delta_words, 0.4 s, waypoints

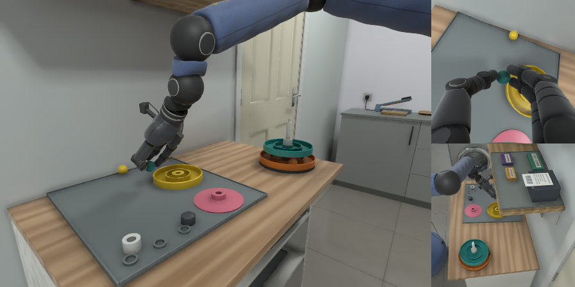R -186 231 643, -47 79 40, 49 -15 86, 19, tips 0 -22 175, 15 16 176, -15 23 178. Base. Camera 1167, 0 27 96, 100 0 0

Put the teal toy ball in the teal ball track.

R right 141 up 10 away 35 cw 16 tipright 1 close 15t500506498i500500500m500490497 B500500500
